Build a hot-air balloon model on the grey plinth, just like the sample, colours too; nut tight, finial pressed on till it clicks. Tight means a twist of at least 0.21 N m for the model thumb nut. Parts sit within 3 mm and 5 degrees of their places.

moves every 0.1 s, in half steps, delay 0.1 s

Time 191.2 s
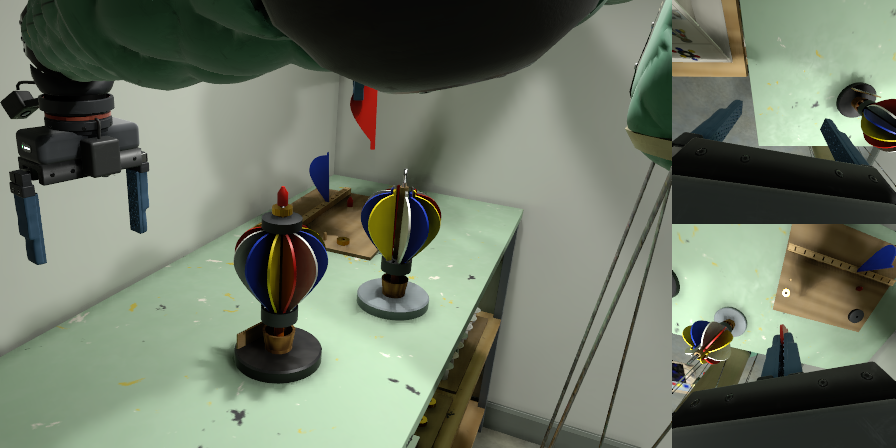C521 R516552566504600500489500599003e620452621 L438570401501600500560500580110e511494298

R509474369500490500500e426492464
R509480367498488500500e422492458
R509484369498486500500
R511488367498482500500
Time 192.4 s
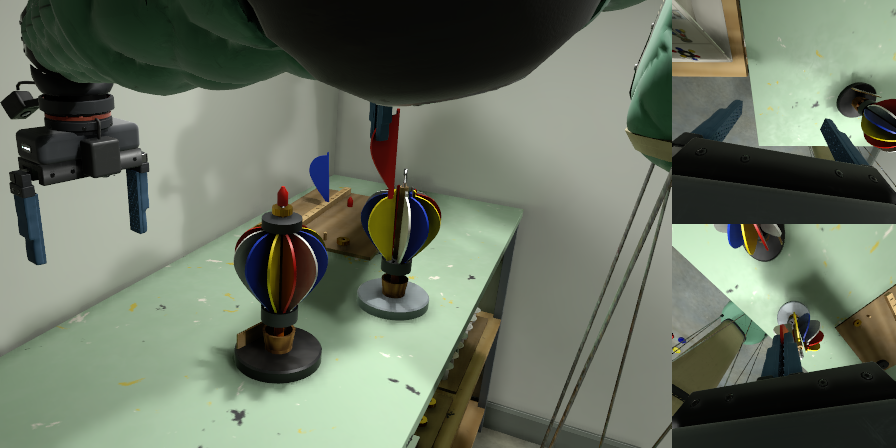C521 R523558488502600501434500575003e574455592 L438570401501600500560500580110e511494298

R529614510496442502500e490568495
R523588525498466502500
R519560525500486502500
R511530517
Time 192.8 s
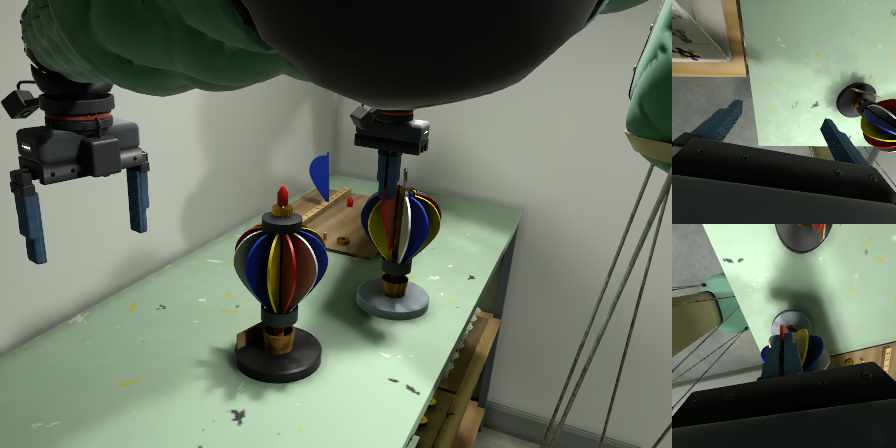C521 R528583488501600500410501543003e573470591 L439570401500600500560500580110e511494298

R506512508
R504502500
hold
hold
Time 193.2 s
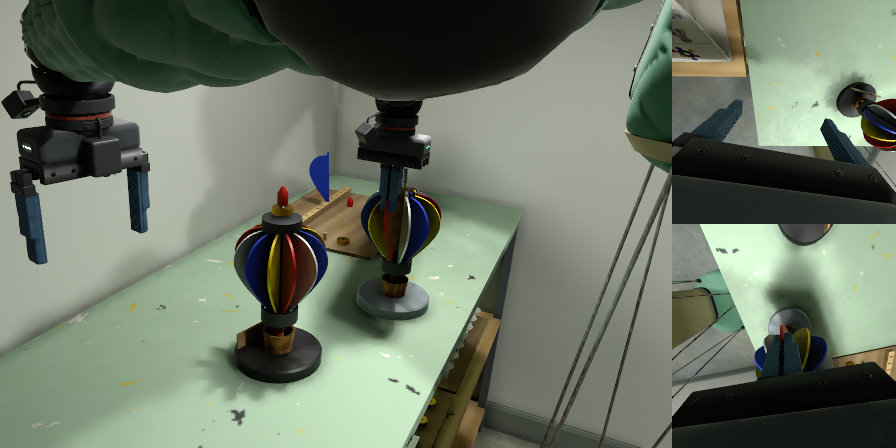C521 R529586490500600500409500542003e573471592 L438570401501600500560500580110e511494298

hold
hold
hold
R504498502
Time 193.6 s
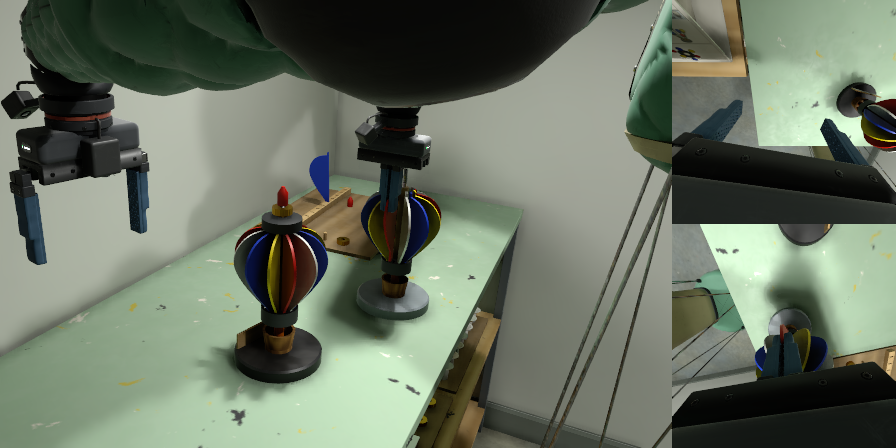C521 R529586490500600500409500542003e573471592 L438570401501600500560500580110e511495298

hold
R502498502
hold
hold
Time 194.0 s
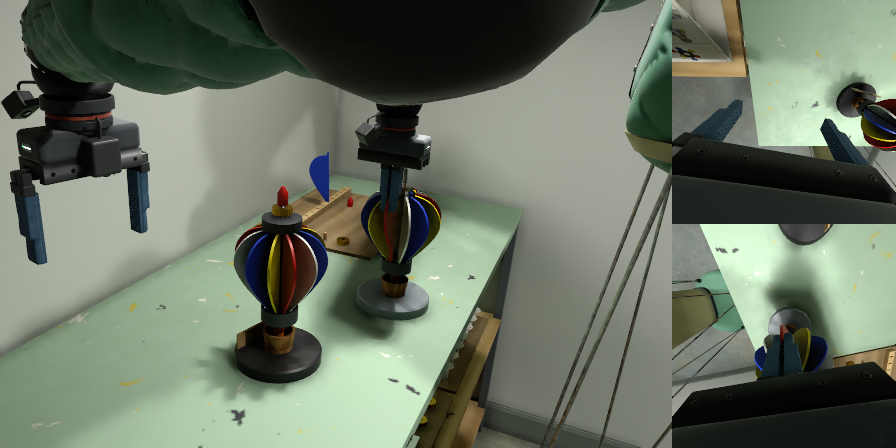C521 R529586490500600500409500542003e573471592 L438570401501600500560500580110e511494298

hold
R506498502
R506498506
R509500510
R509500512
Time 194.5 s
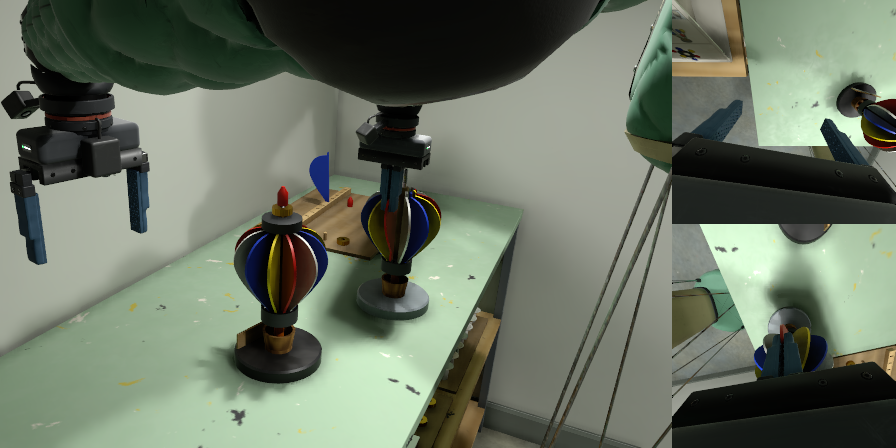C521 R529586491500600500409500542003e574471592 L438570401501600500560500580110e511494298

R509502512
R507500512
R507500510
R507500510
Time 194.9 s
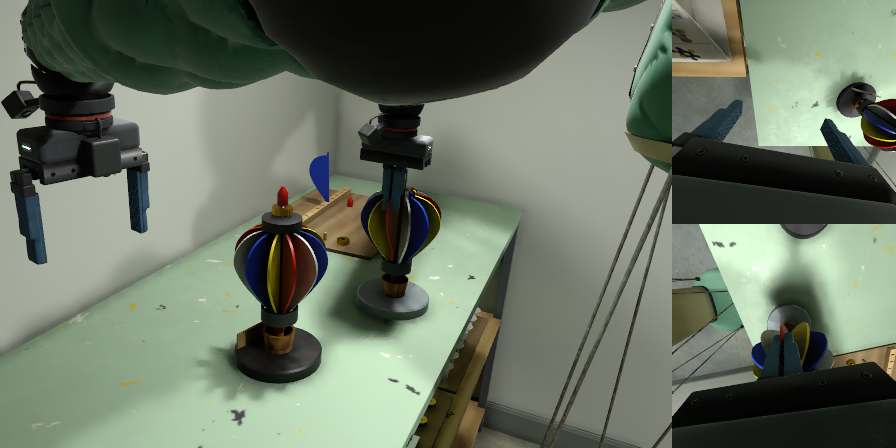C521 R530587493500600500409500542003e575471594 L438570401500600500560500580110e511494298

R509502510
R508504508
R506504506
R504506502
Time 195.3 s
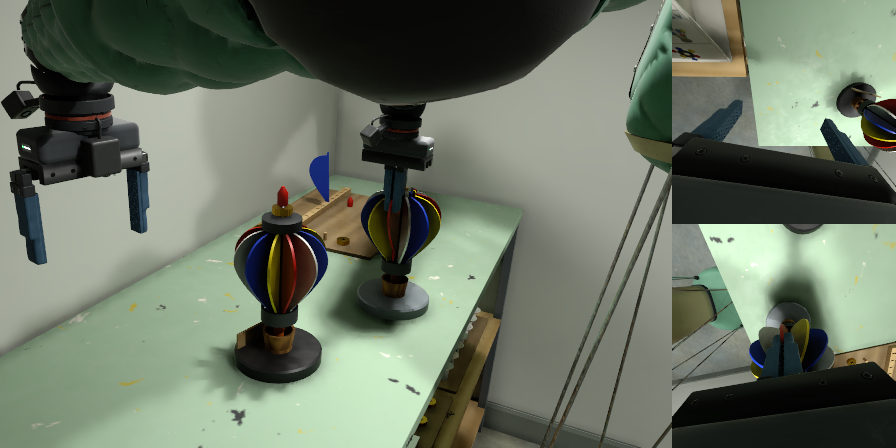C521 R531588495500600500409500542003e577472595 L438570401500600500560500580110e511494298

R502504502
R502504500
R504498500 L506496500
hold
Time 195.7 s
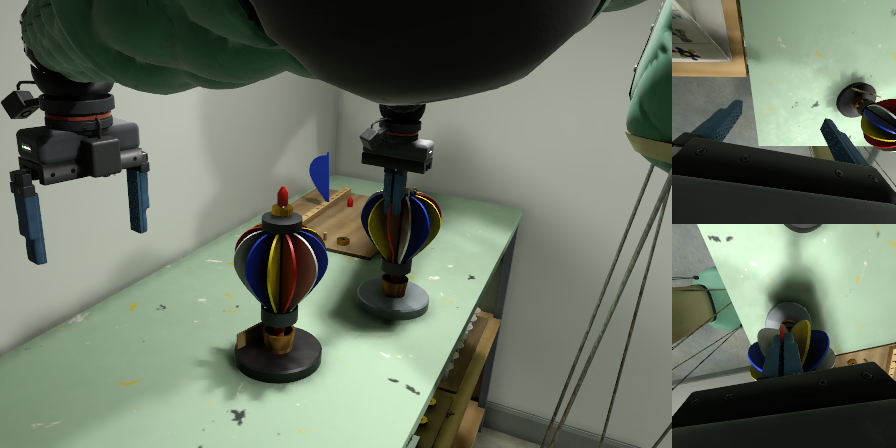C521 R531589495500600500409500542003e577473595 L438570401500600500560500580110e511494298

hold
R502496502
hold
hold
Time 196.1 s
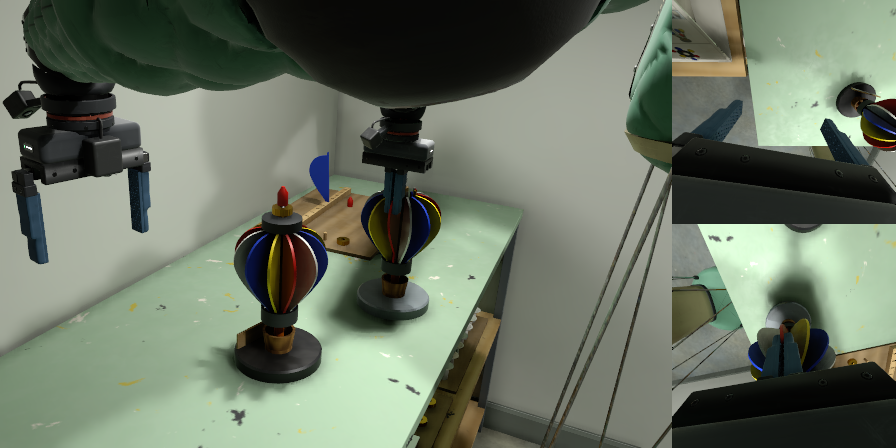C521 R531589495500600500409500542003e577472595 L439570401500600500560500580110e511495298

hold
R502500500
hold
R504502500
hold
R504504502
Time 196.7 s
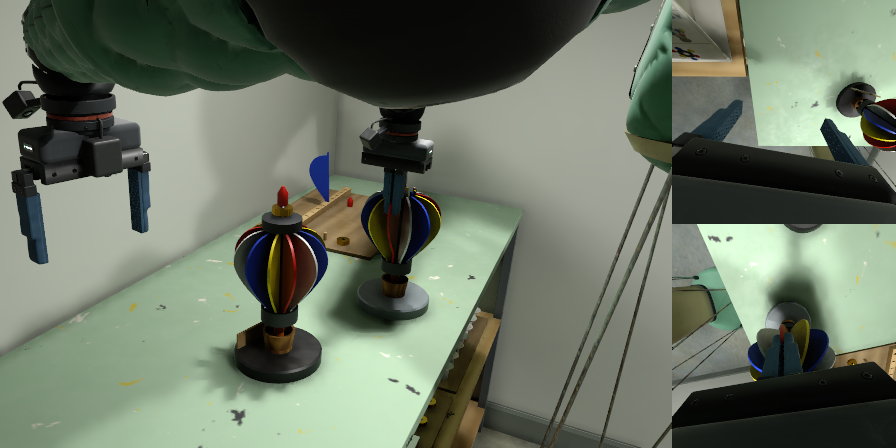C521 R531589495500600500409500542003e577473595 L439570401501600500560500580110e511495298

R502502502
R504504500
R504506500
R504508500
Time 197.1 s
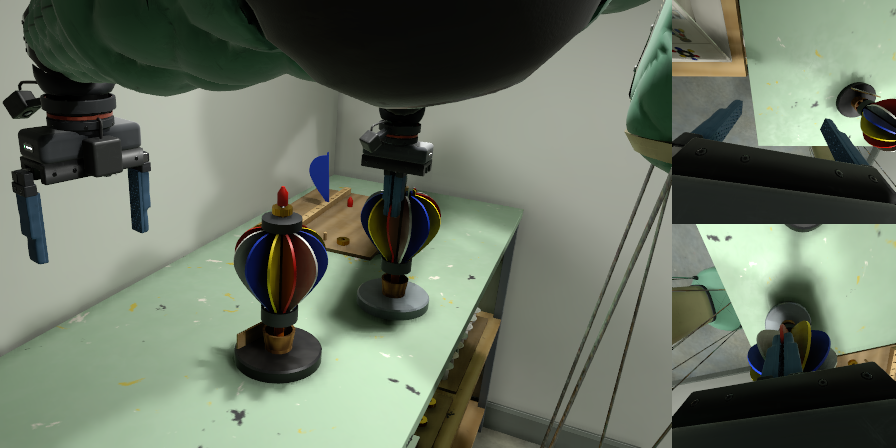C521 R531590495500600500409500542003e577474595 L439570401500600500560500580110e511495298

R502506500
R504506500
R504506500
hold
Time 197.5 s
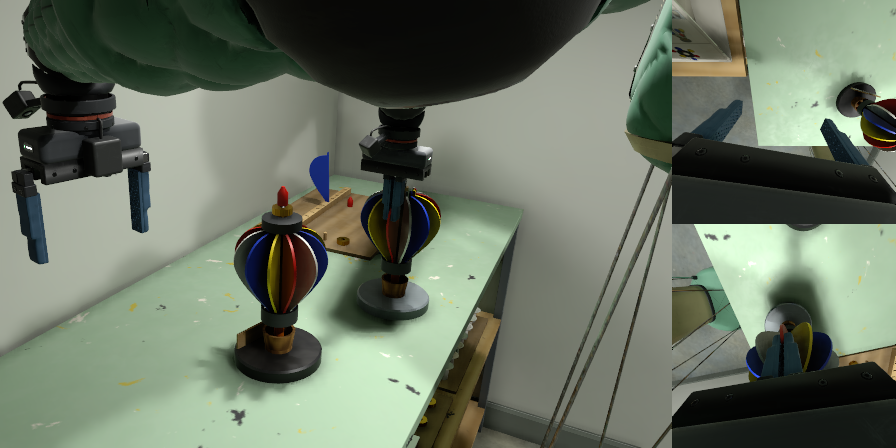C521 R531592495500600500409500542003e576475595 L439570401501600500560500580110e511495298

hold
hold
R504498500500500500514
R504498500500500500509
hold
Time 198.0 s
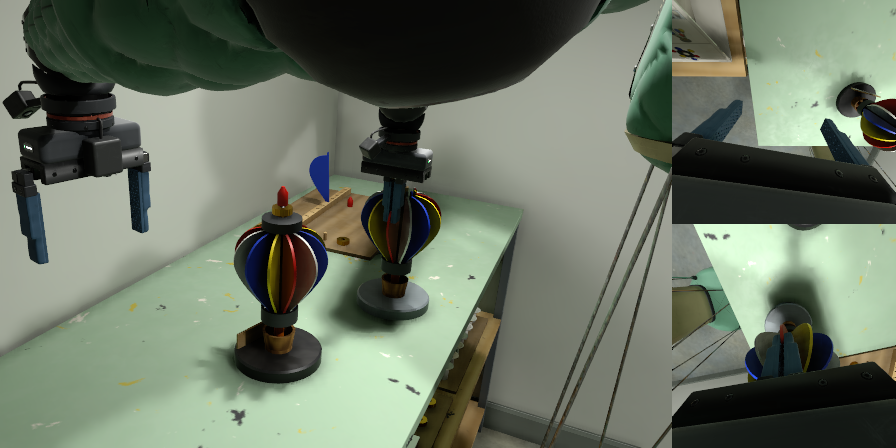C521 R531593495500600500409500542003e576476595 L439570401500600500560500580110e511495298

hold
hold
hold
R502492502
R502476502
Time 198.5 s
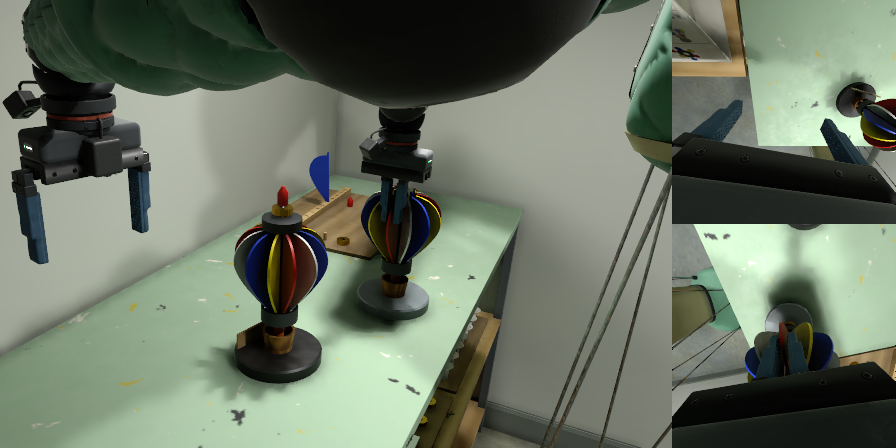C521 R531593495500600500409500542012e576476595 L439570401501600500560500580110e511495298

R504458500
R504446500
R500440506500502500500
R491438521500506500500e513460511
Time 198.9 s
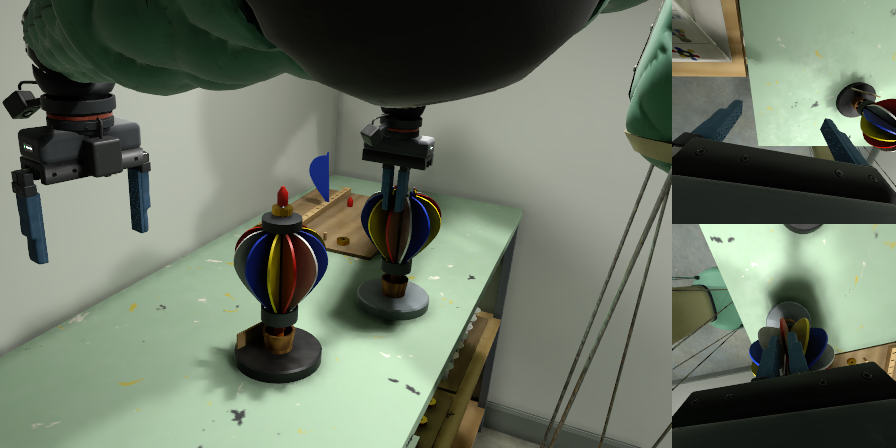C521 R531586495500600500409500542012e577471596 L439570401501600500560500580110e511495298

R482442543500512500500e523460519
R472458580502526500500e542470536
R466476612502540498504e552486541
R467490628502546498500e561498547
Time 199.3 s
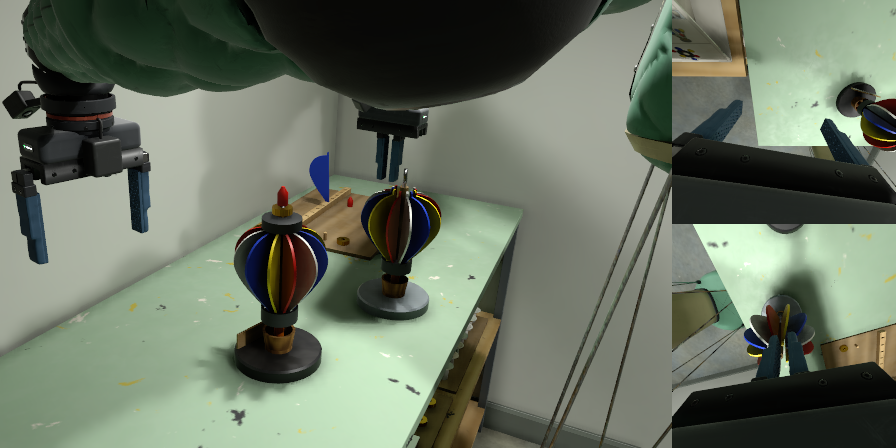C521 R526575507501600501416500555012e587462604 L439570401501600500560500580110e511495298

R469502628502546500500e552506537
R469510628502548500500e548510533
R469514630502550500500e546518530
R473516628502550498500e537520524
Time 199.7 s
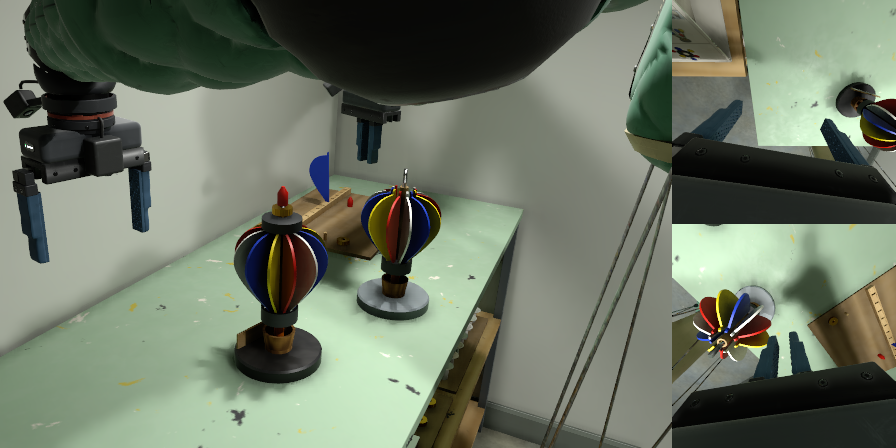C521 R519575530502600501436500577016e597462611 L439570401500600500560500580110e511495298

R475520628502550498500e533524520
R471518628502548500500e525522515
R475526630502548500500e523528513
R473520626502546500500e512526507
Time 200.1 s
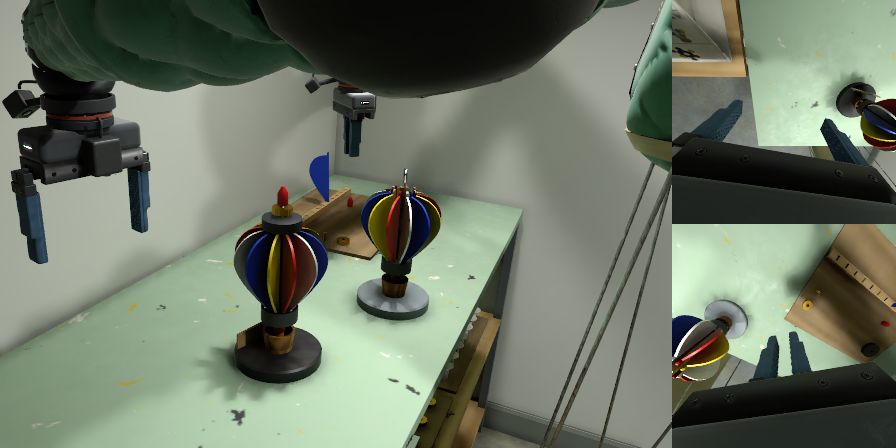C521 R513580557504600501467501594016e606465617 L439570401501600500560500580110e511495298

R473520628500546498500e506532506
R473520624500542498500e500530500
R473522626502540500500e492536496
R473520626502536500500e490538495
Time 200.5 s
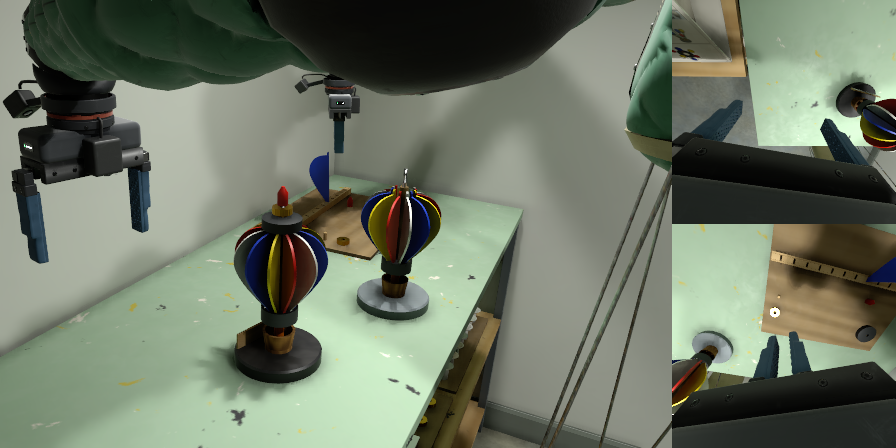C521 R507585583505600499499501600016e611470619 L439570401500600500560500580110e511494298

R475518626500534500504e481538491
R471516628500532500500e473540485
R471514626502528500500e463542480
R471518626502524500497e457550474
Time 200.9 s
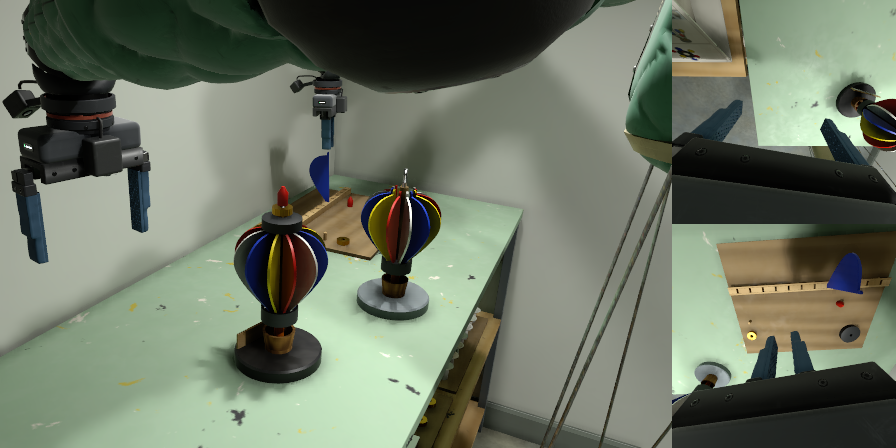C521 R499590613506600497527501596020e610477618 L439570401500600500560500580110e511494298

R471514624502518500500e450552469 L504496496
R476510607502510500500e448548465
R481510587502506502500
R492522546
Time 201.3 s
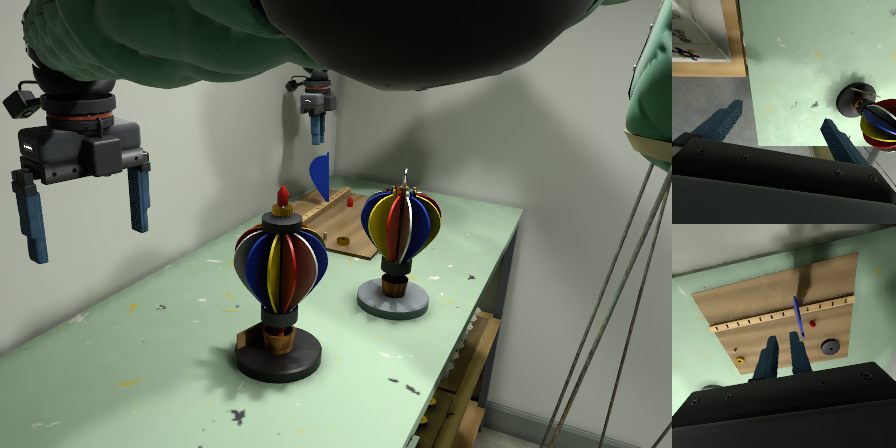C521 R494593635507600497538500593017e604483615 L439570401501600500560500580110e511494298

R499534516
R502524500
hold
hold
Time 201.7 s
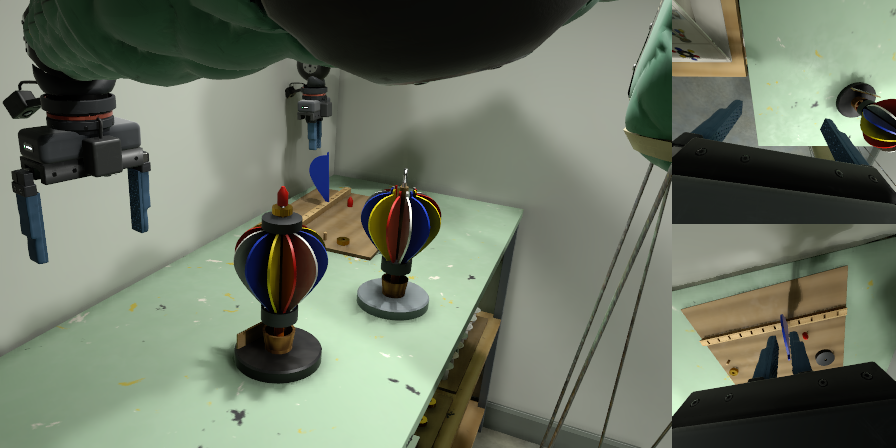C521 R492598641506600497539500592017e602489612 L439570401501600500560500580110e511493298

R504498500
hold
Re485536487
Re493554488
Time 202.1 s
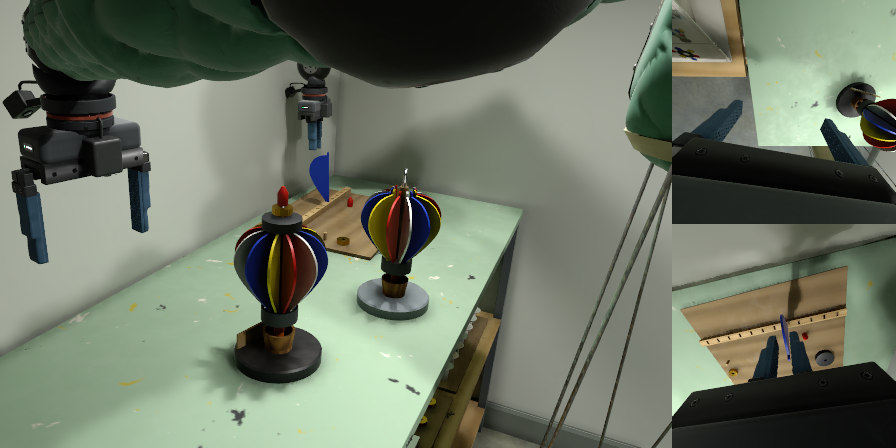C521 R492598641506600498539500592017e602489612 L439570401501600500560500580110e511494298

R506500500e497562486
Re493558484
Re491560480
Re491558480
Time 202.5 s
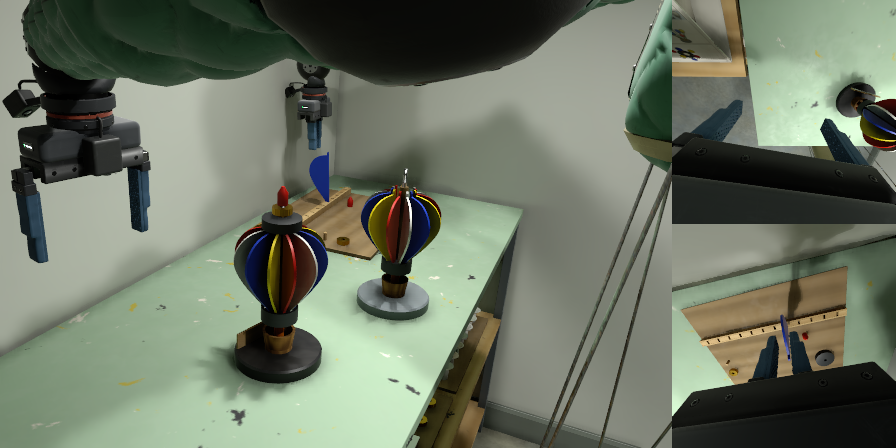C521 R492598641506600498539500592017e605497613 L439570401500600500560500580110e511494298

Re489556479
Re487558477
Re485554475
Re483554473
